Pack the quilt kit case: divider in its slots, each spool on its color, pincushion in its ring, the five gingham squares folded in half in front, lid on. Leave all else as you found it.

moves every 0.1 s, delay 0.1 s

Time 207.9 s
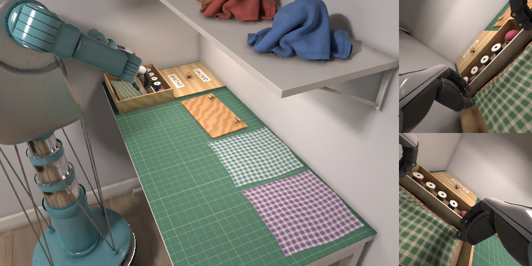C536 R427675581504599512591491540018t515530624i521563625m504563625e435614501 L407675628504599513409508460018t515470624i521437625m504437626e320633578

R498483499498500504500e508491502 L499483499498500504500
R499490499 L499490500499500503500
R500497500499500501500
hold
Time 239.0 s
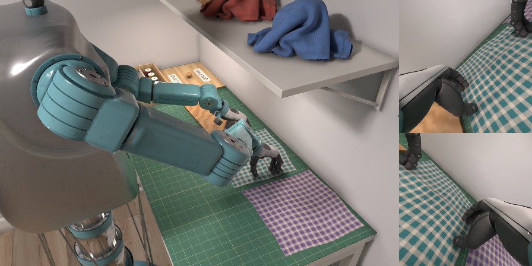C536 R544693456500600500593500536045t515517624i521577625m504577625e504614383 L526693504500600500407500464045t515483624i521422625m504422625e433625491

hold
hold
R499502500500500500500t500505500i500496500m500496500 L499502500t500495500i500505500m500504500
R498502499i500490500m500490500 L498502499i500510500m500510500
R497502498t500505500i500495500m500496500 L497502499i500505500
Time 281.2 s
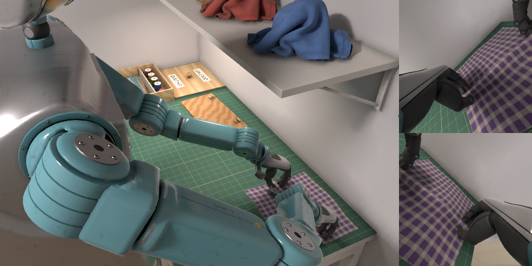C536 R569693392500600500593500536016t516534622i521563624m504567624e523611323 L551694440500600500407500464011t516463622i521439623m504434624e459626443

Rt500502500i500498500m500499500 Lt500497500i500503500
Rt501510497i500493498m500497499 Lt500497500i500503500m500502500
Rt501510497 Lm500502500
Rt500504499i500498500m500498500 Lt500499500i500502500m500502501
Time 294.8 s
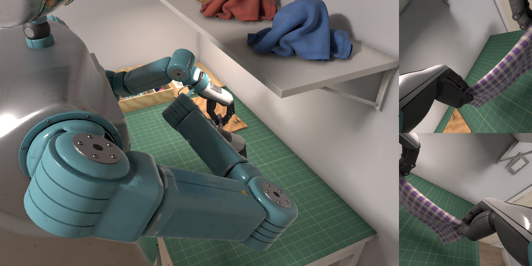C536 R511647413500599510600500505000t516542623i521555625m504555624e519610343 L508646463499600510400500495000t516460623i520445625m504445624e420625477

Le504518475
hold
hold
hold
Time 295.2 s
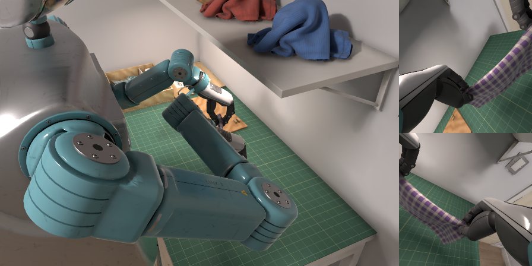C536 R511647413500599510600500505000t516542623i521555625m504555624e518610343 L508647463499600510400500494000t516460623i520445625m504445624e421630471

B500501500
B500505502
B500512504
B500520507
B500527509
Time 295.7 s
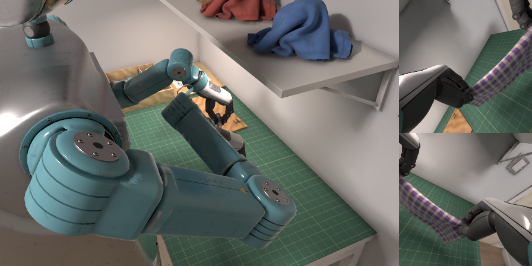C536 R509647417500599510600500506000t516542623i521555625m504555624e517610348 L506646467499599510400500494000t516460623i520445625m504445624e418630475

B500534512
B499541514
B499547516
B499552518
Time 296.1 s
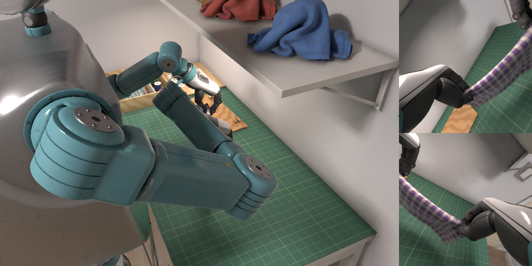C536 R501647434499599510600500510000t516542623i521555625m504555624e510610368 L496646484499599510401500490000t516460623i520445625m504445624e406630491

B499556520
B499560522
B499564523
B499568524
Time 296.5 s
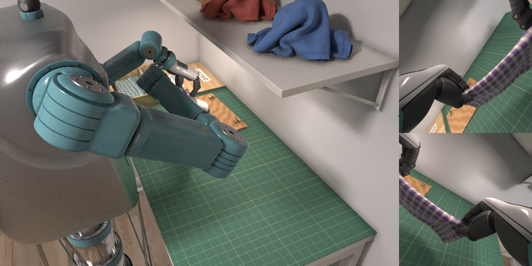C536 R486647462499599510599500516000t516542623i521555625m504555624e499610397 L477646511498599510401500483000t516460623i520445625m504445624e387630513

B499570524
B499570524
B498570525
B498570525
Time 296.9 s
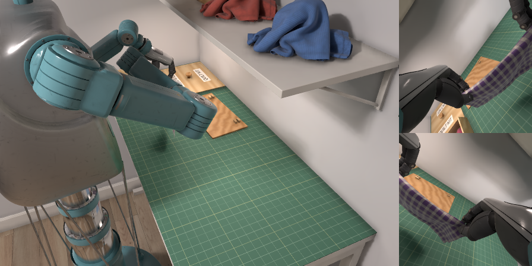C536 R465647494498599510597500523000t515542623i521555625m504555624e484610430 L454647543498600510403500476000t516460623i520445625m504445624e363630537

B499569524
B499567523
B499565523
B499561522
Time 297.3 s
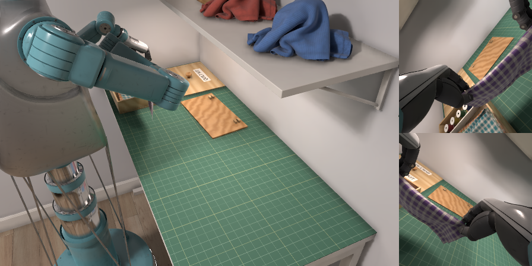C536 R443647524497600510595500531000t515542623i521555625m504555624e466610461 L428647572497600509405500469000t516460623i520445625m504445624e338630559

B499556520
B499551518
B499546516
B500540514
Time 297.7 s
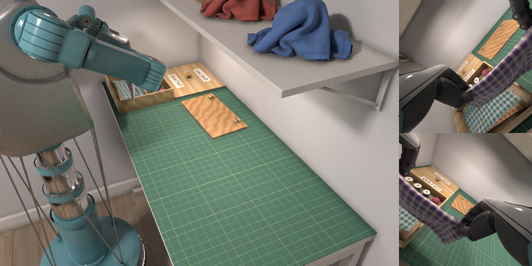C536 R423647546497600509593500536000t515542623i521555625m504555624e451610484 L405647593496600509407500463000t516460623i520445625m504445624e318630574

B500534512
B500527509
B500519506
B500512504
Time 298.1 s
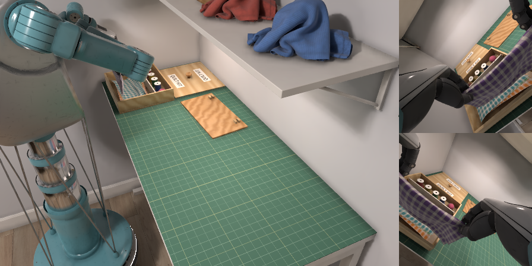C536 R412647559497600509592499539000t515542623i521555625m504555624e443610496 L392647605496600509408500460000t516460623i520445625m504445624e307630582

hold
hold
hold
hold
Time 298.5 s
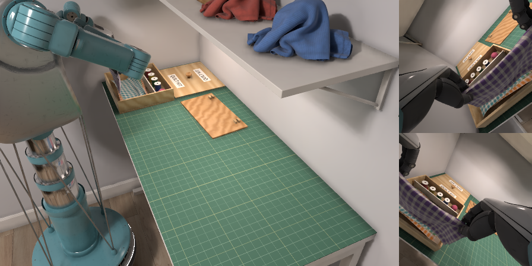C536 R410647560496599509592500540000t515542623i521555625m504555624e442610497 L390646606496599509408500460000t516460623i520445625m504445624e306630583

hold
hold
hold
hold
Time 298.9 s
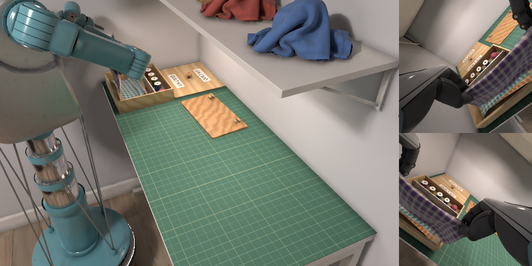C536 R410647560496599509592500540000t515542623i521555625m504555624e442610497 L390646606496599509408500460000t516460623i520445625m504445624e306630583

R498501506 L498502506500500499500
R496502512501500499500 L495505512
R494502516501500498500 L494506515501500498500
R494503516501499498500 L494506515
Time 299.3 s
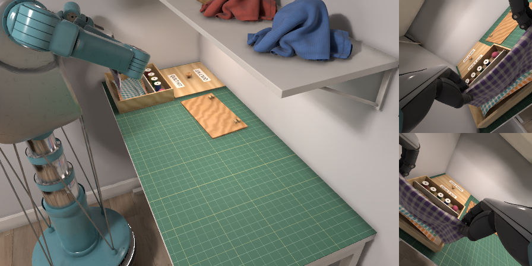C536 R409647564497599510592498540000t515542623i521555625m504555624e439610500 L389648609497600509408501460000t516460623i520445625m504445624e303629583

R495505514 L494508513501500498500
R496507511501500499500 L495511512
R497509507501500499500 L497514508501500499500
R498512504 L499516504
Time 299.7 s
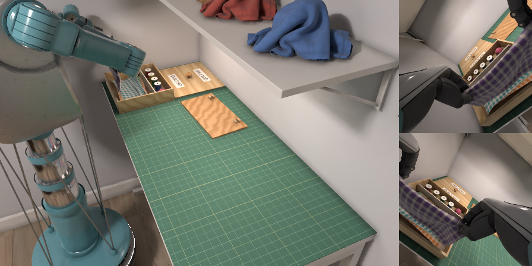C536 R407650569499599511592496540000t515542623i521555625m504555624e436610503 L387652615499599510408504460000t516460623i520445625m504445624e300629583

R499513502 L500517501
R499513500 L500517500
R500513500 L500518500
R500514500 L500518500
